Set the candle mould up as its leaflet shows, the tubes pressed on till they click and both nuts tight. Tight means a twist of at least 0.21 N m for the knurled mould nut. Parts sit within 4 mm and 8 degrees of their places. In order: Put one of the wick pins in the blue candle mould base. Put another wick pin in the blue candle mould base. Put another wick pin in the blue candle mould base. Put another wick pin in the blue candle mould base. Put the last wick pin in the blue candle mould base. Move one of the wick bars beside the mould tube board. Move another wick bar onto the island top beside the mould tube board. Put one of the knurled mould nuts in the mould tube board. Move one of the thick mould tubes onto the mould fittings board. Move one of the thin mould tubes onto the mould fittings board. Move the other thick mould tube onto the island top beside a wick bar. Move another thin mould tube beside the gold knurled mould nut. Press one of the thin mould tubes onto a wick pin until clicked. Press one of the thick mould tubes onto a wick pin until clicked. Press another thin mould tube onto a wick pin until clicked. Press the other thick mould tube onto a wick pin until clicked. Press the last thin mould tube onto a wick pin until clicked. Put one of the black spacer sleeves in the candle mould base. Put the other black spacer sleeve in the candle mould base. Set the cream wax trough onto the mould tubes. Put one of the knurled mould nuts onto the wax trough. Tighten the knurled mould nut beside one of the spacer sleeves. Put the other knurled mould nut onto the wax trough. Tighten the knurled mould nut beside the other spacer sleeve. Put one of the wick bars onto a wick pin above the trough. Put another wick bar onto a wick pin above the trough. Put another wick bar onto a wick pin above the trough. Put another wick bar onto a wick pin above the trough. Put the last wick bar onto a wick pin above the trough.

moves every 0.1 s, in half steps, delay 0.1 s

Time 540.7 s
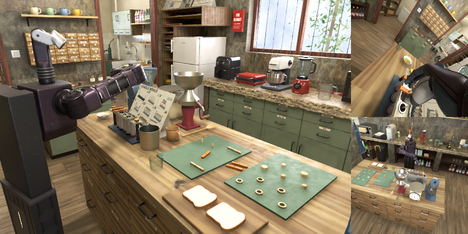C519 R404595616500600500455500589020t513523605i520556606m505555606r492534556l482532550e451544540

R570520458500538500500t500495500
R597524443500550500500
R613530434500558500500t500499500e555486423
R616532431500560500500e552494419
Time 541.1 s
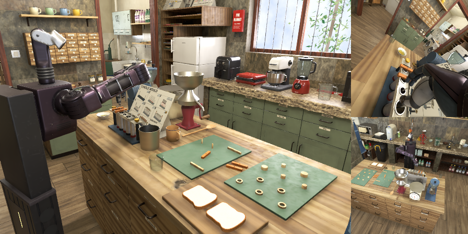C519 R416598609500600500475500597031t512518605i520561606m506561606r492534556l482532550e458542531

R617532429498562499500e547502422
R616532431498562499500e542512424
R618532432498564499500e539520425
R618534432498564499500e533522429
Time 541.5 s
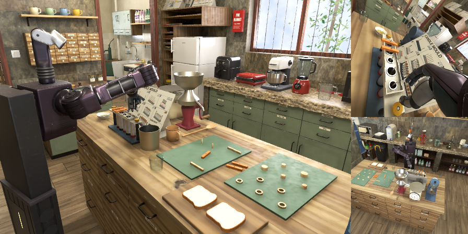C519 R439605595500600500516500599032t512517605i520562606m506561606r492534556l482532550e468542515

R618534432499562497500e528522433
R616534433499562497500e522522436
R618534432501562498500e518526441
R617532434500562500500e516528448
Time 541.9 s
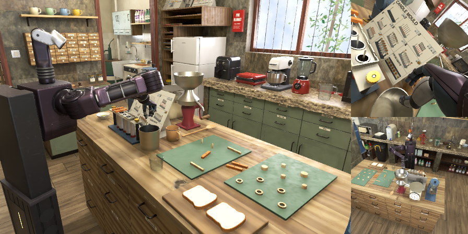C519 R463611582500600500555500584032t512517605i520562606m506561606r492534556l482532550e473547502

R618532432498562499500e512522451
R618532432498562499500
R618532432499562497500
R617532434499562497500
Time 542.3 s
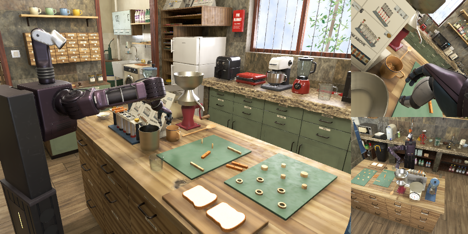C519 R489619567500600500587500550032t512517605i520562606m506561606r492534556l482532550e476553490

R618534434499564497500e503518486
R618532434501564498500
R618530434501562498500
R618532432500562500500
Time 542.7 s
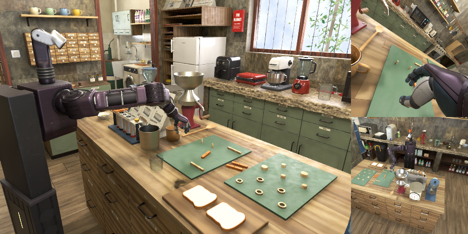C519 R509625555500600500599500515032t512517605i520562606m506561606r492534556l482532550e477556489

R612538436500560500500e500532532
R604546441499556497500e497536548
R578552457499542497500
R545556477499524497500
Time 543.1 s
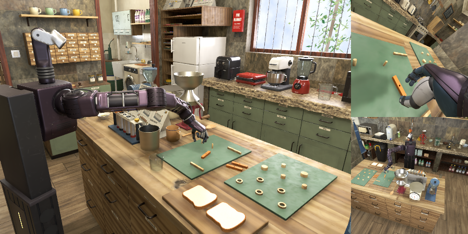C519 R532632542500600500597500475032t512517605i520562606m506561606r492534556l482532550e477562493

R516546491
R503526499501502498500
R497508501
hold
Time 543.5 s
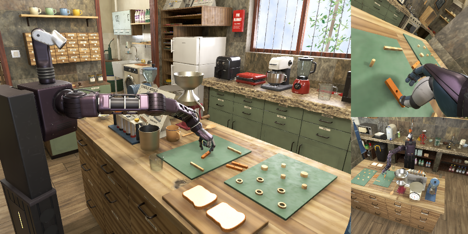C519 R538641539500600500593500464032t512517605i520562606m506561606r492534556l482532550e476569499

hold
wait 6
R497496501
hold
hold
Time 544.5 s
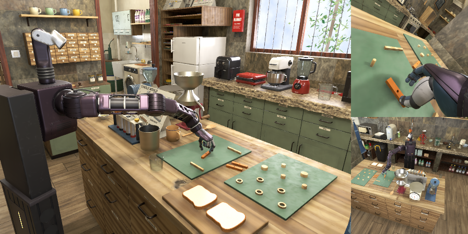C519 R538642539500600500593500464032t512517605i520562606m506561606r492534556l482532550e476569499

hold
R497514507
R499530513
R499540513
R498536506
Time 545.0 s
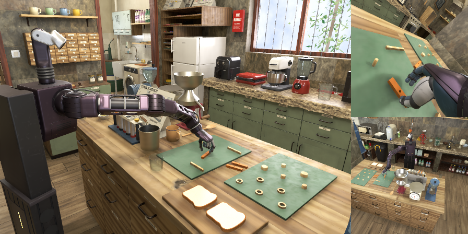C519 R538644540500600500593500464032t512517605i520562606m506561606r492534556l482532550e475571502

R497522501500500500500
R496508499
hold
hold
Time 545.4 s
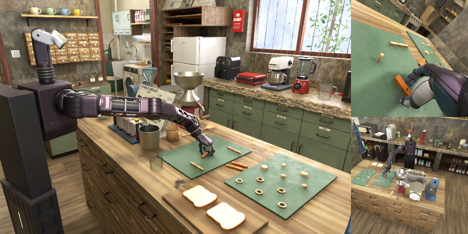C519 R539649541500600500593500464032t512517605i520562606m506561606r492534556l482532550e474575505

hold
Rt500506500i500494500m500494500
hold
Ri500494500m500494500
Rt500505500i500494500m500494500
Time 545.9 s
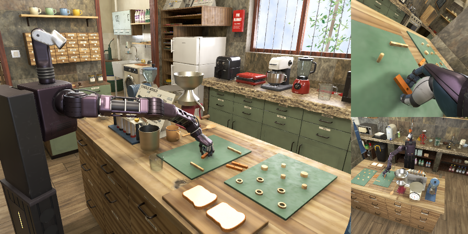C519 R539649541500600500593500464022t513522605i520556606m506556606r492534556l482532550e474575504

Rt500504500i500494500m500494500
Rt500504500i500493500m500494500
Rt500505500i500493500m500493500
Rt500500499i500499499m500493499
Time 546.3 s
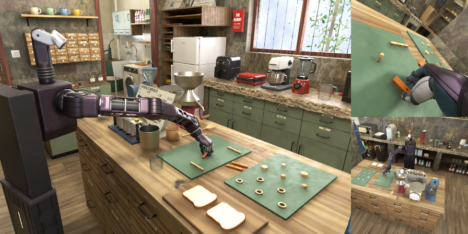C519 R539649541500600500593500464012t512525605i520550606m506550606r492534556l482532550e474575504

Rt500504499i499497499m500498499
Rt501510497i499495498m499497497r500500498l501501499
Rt501515496i499494498m499497497l501501498
Rt501513496m499495497r500500497
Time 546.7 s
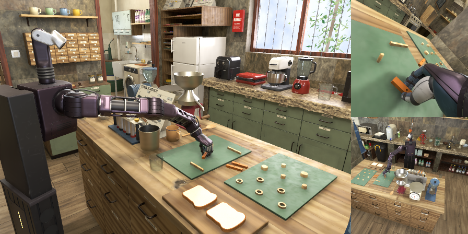C519 R539649541500600500593500464010t512526605i520549606m505548606r492534555l482533549e474575504

Rl500500498
Rr500500498l500500498
Ri498494498r500500498
hold
Rr500500498l500501498
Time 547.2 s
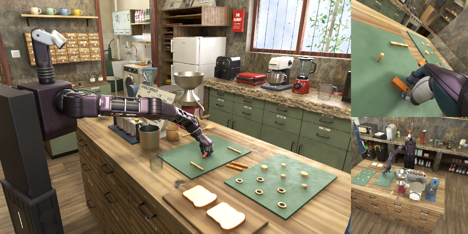C519 R539649541500600500593500464009t512526604i520549606m505549605r492534552l482533546e474575504

R498492499
R496468500500498500500r500500498
R490438505500494500500
R466416517500482500500r500501498l500501499
